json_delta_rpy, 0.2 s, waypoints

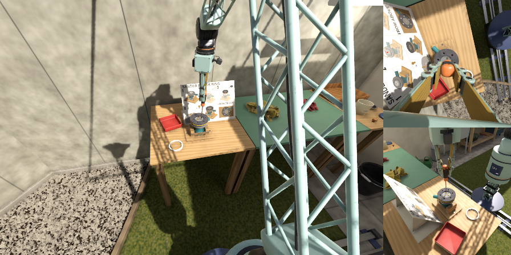R 828 -18 316, 0 0 -100, -90 43 0, 31. Base. Camera 62 194 778, 73 -14 -67, -19 -98 0

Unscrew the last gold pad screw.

{"arm": {"position": {"x": 0.5, "y": 0.9, "z": -8.1}, "rotation": {"roll": -0.3, "pitch": 0.1, "yaw": 0.1}, "grip": 0.13}, "base": {"forward": 0.0, "left": -0.5, "turn_left": 0.0}}
